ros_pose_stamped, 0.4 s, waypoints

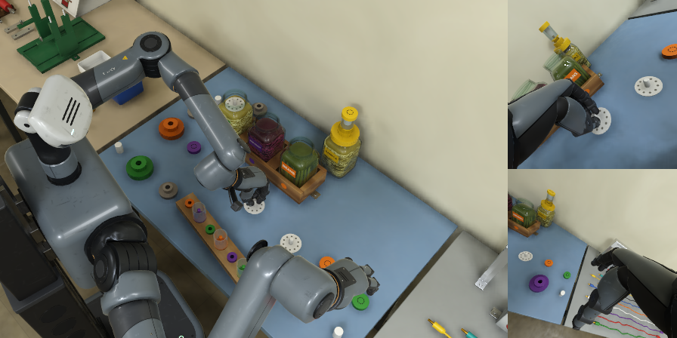R 338 -504 330, 0 0 -100, 100 0 0, 96, tips 17 -13 122, 29 106 123, 6 107 125, -18 107 121. L 441 -121 66, 1 -1 -100, -100 0 -1, 3, tips 17 -37 123, 24 -58 124, 6 -55 124, -13 -40 62. Base. Camera -1 -706 1207, 35 47 -81, 81 -58 1
right_pose: {position: {x: 0.3383, y: -0.5036, z: 0.3297}, orientation: {x: -0.707, y: -0.707, z: 0.000, w: 0.000}}
right_gripper: {position: 0.0960}
right_thumb: {thumb_x: 0.0168, thumb_y: -0.0127, thumb_z: 0.1219}
right_index: {index_x: 0.0291, index_y: 0.1060, index_z: 0.1235}
right_middle: {middle_x: 0.0056, middle_y: 0.1070, middle_z: 0.1246}
right_ring: {ring_x: -0.0180, ring_y: 0.1068, ring_z: 0.1211}
left_pose: {position: {x: 0.4414, y: -0.1208, z: 0.0662}, orientation: {x: 0.707, y: -0.707, z: 0.006, w: 0.001}}
left_gripper: {position: 0.0027}
left_thumb: {thumb_x: 0.0172, thumb_y: -0.0372, thumb_z: 0.1229}
left_index: {index_x: 0.0244, index_y: -0.0575, index_z: 0.1244}
left_middle: {middle_x: 0.0056, middle_y: -0.0554, middle_z: 0.1241}
left_ring: {ring_x: -0.0132, ring_y: -0.0404, ring_z: 0.0617}
base: {forward: 0.0000, left: 0.0000, turn_left: 0.000}

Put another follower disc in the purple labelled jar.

right_pose: {position: {x: 0.3383, y: -0.5034, z: 0.3298}, orientation: {x: -0.707, y: -0.707, z: 0.000, w: 0.000}}
left_pose: {position: {x: 0.4433, y: -0.1185, z: 0.0794}, orientation: {x: 0.707, y: -0.707, z: 0.005, w: 0.001}}
left_gripper: {position: 0.0000}
left_thumb: {thumb_x: 0.0179, thumb_y: -0.0454, thumb_z: 0.1204}
left_index: {index_x: 0.0245, index_y: -0.0523, index_z: 0.1226}
left_middle: {middle_x: 0.0056, middle_y: -0.0508, middle_z: 0.1222}
left_ring: {ring_x: -0.0132, ring_y: -0.0414, ring_z: 0.0572}
